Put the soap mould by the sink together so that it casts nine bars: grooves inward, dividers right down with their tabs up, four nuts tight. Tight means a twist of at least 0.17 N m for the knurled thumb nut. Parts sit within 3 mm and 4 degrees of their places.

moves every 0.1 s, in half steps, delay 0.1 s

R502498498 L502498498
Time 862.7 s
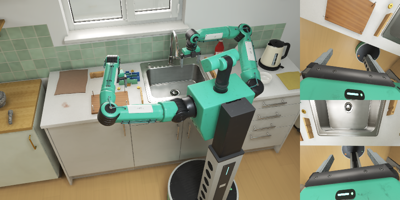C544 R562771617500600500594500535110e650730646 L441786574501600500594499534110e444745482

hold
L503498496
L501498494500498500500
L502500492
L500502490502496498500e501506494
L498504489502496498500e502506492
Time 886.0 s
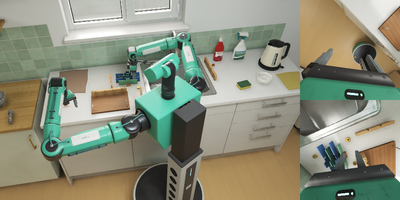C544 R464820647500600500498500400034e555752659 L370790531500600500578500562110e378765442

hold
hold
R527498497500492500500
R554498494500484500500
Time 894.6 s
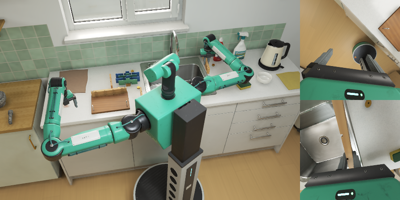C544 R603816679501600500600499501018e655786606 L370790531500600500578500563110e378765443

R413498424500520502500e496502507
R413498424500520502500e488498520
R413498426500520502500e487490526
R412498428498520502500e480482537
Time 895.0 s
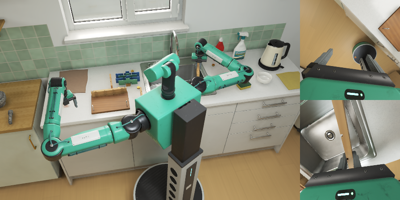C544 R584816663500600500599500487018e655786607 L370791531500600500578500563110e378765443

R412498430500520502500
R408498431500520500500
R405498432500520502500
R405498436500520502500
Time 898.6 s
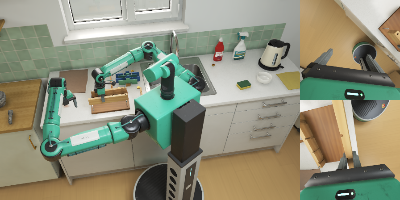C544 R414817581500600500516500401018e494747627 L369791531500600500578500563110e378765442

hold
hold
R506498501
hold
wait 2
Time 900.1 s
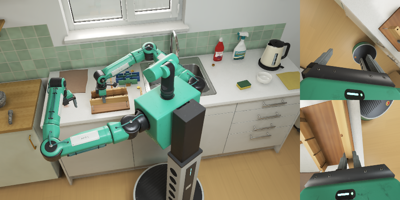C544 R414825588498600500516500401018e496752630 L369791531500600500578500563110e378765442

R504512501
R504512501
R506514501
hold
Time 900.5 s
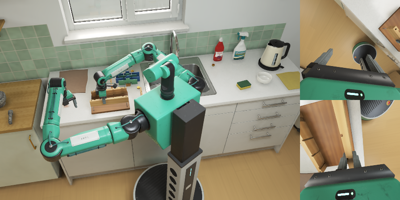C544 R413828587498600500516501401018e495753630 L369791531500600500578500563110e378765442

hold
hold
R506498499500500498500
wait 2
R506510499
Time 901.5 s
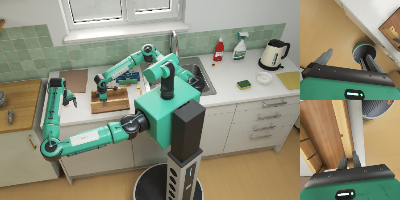C544 R413834587498600500516500401018e495756630 L369791531500600500578500563110e378765442

R507534497
R507524497
R506516499
hold
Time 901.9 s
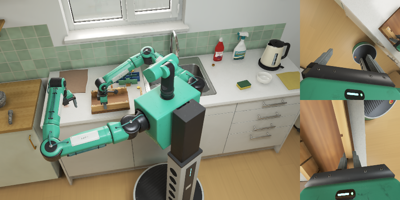C544 R413841587498600500516501401018e494760630 L369791531500600500578500563110e378765442

hold
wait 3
R506502499500500500516
hold
hold
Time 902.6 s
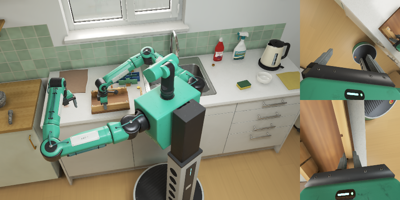C544 R414842587498600500516500401030e494760630 L369791531500600500578500563110e378765442

hold
R502488498
R502468498
R502444500
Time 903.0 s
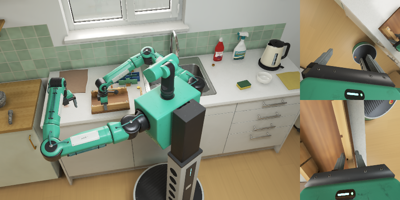C544 R414840587498600500516500401034e494760630 L369791531500600500578500563110e378765442

R502426500
R502422511500494500500
R504428531500482500500
R504448560500464498494
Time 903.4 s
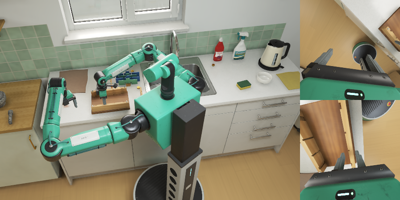C544 R414826589498600500520501402034e496753630 L369791531500600500578500563110e378765442

R506474585500448498500
R505492601500440498500
R506498605500436498500
R506498603500436498500
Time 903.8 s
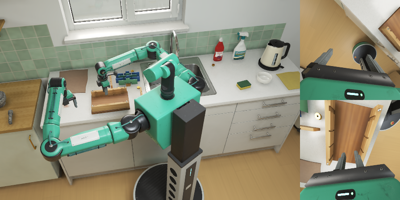C544 R414821607499600500555500416028e502753636 L369791531500600500578500563110e378765442

R506498605500436500500
R506498603500436500500
R506500603500436500500
R506498603500436500500
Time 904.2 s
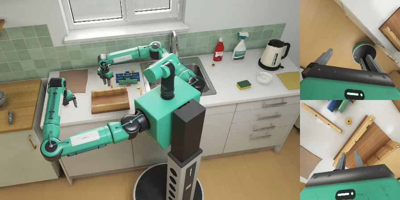C544 R415821629500600499587500450028e507758641 L369791531500600500578500563110e378765442

R506498603502436500500
R505500601502436500500
R504506603502436500500
R506520585500448500500
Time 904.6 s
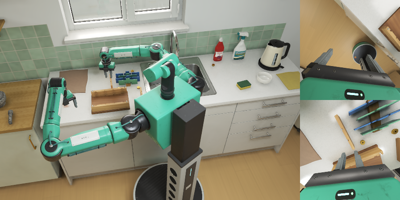C544 R415821651500600500600500495028e509762643 L369791531500600500578500563110e378765442

R505536558500462500500
R504544531502478500500
R504542513
R504526503502498500500
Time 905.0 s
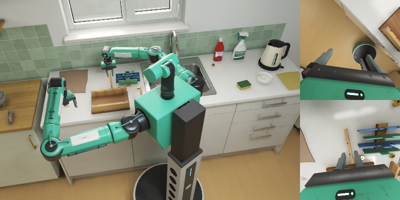C544 R415829663500600500598500519028e507768642 L369791531500600500578500563110e378765442

hold
R502500498
hold
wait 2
R502514498
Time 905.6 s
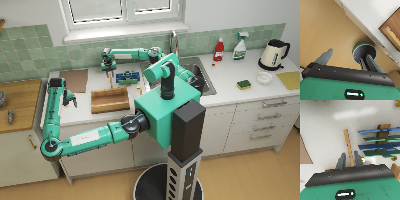C544 R415832663500600500598500519028e507769642 L369791531500600500578500563110e378765442

R501530496
R501548496
R502552498
R504546501
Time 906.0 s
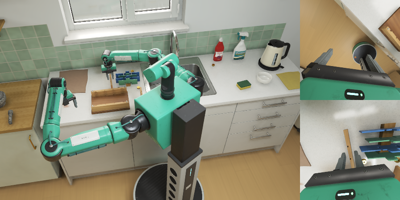C544 R415838662500600500598500519028e506773642 L369791531500600500578500563110e378765442

R506530501
R504514499
hold
hold
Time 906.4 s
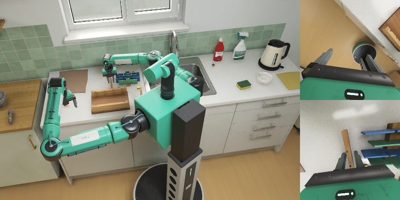C544 R415845662500600500598500519028e505777641 L369791531500600500578500563110e378765442

R504498499500500500472
hold
hold
hold
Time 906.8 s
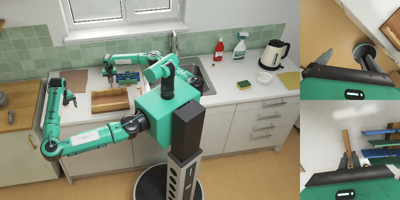C544 R415845662500600500598500519012e505777641 L369791531500600500578500563110e378765442

hold
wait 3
R502478500
R502456500
R502434498
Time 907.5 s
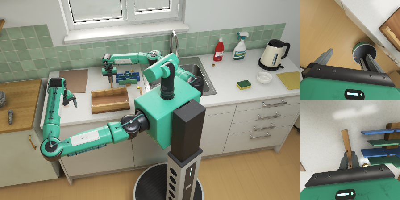C544 R415843663500600500598500519011e505776641 L369791531500600500578500563110e378765442

R504424499e497456495
R504416499e495456495
R505416495e495462495
R514428478e509466504
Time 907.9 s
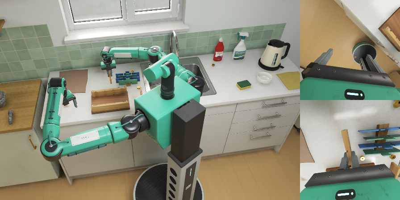C544 R415827662500600500598500519011e506767642 L369791531500600500578500563110e378765442

R527440456e530460514
R542464433
R551484416498502500500
R555496409
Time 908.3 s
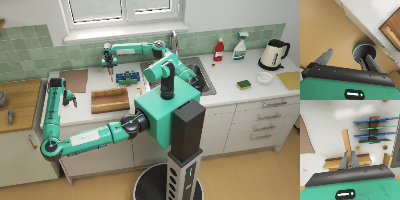C544 R421817652500600501598500519011e513759645 L369791531500600500578500563110e378765442

R555498409498502500500
R555500409498502500500
R553500408498502500500
R553498406498502500500
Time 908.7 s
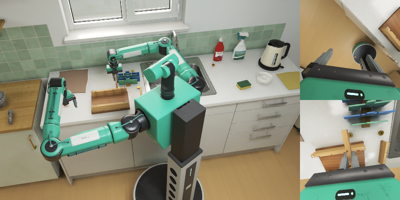C544 R432817633500600501598500517011e523756650 L369791531500600500578500563110e378765442

R553500408
R548514422e508492502
R539526438e500502500
R523534464498502500500
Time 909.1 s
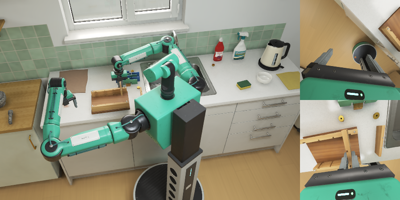C544 R442818616500600501599500517011e527753652 L370791531500600500578500563110e378765442

R511532484
R505518497
R502506498
hold
